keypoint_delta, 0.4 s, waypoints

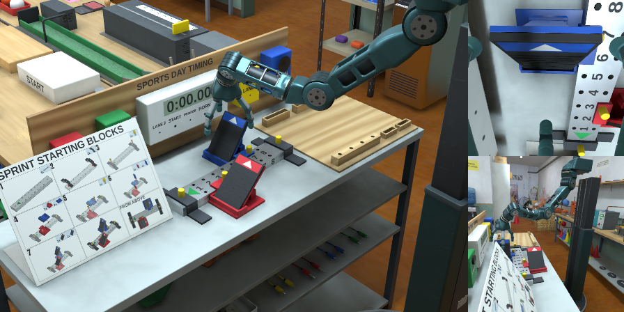R -29 996 1815, -1 100 6, 27 6 -96, 142, tips 0 -80 152, 69 40 153, -68 39 153. Base. Camera 1132, 0 53 85, 100 0 0

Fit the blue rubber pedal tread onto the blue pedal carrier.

R541438487458474489433509554t500514500i484491500m515491500 B500500500
